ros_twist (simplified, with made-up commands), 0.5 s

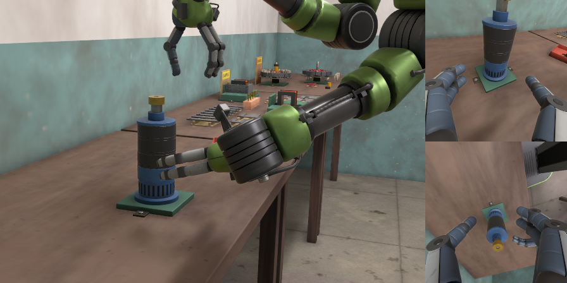R 475 55 263, -4 1 -100, -96 26 5, 69, tips 0 -44 145, 12 43 146, -12 43 147. L 417 228 108, 80 -50 -34, -53 -85 0, 104, tips 0 61 145, 12 -60 147, -12 -60 147. Base. Camera 136 1079 357, 27 -94 -23, -96 -28 2

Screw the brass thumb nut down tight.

finished: true
